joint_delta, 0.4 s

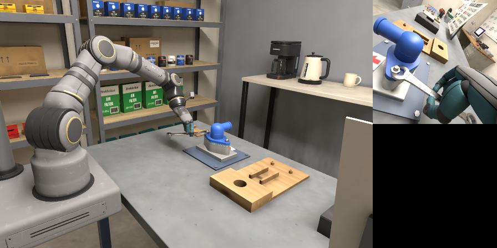R joints -42 46 -33 81 -13 74 132, 516 50 891, 15 -6 -99, -32 -95 1, 4, tips 15 26 91, 15 48 91, 5 37 55. Torso joints 513. Base. Camera -43 -661 1266, 57 75 -34, 80 -60 2

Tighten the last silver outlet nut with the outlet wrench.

R510513502478503506493496t500504499i500496498m500500500
